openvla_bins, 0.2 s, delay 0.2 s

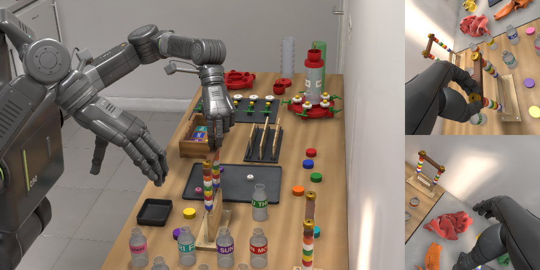R -125 60 956, 5 89 45, 98 4 -20, 96, tips 15 -12 123, 21 106 124, 4 106 125, -13 107 122, -28 104 102. L 27 12 1438, 4 88 47, -18 -45 87, 13, tips 15 -34 124, 24 -60 126, 7 -64 125, -10 -41 58, -21 -40 53. Base. Camera 914, -5 -89 -46

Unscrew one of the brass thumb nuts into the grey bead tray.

128 128 128 128 128 128 255 128 128 128 128 128 128 128 128 128 128 128 128 128 128 128 128 128 128 125 66 97 0 128 128 128 128 128 128 128 128 128 128 128 128 128 128 128 128 128 128
